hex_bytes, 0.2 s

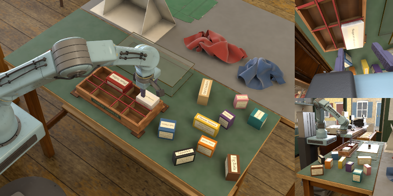R 19 1101 952, 0 100 0, 61 0 79, 63. Base. Camera 1219, 2 76 64, 100 -3 0

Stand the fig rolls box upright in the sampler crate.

80080080080080080020F80174E800
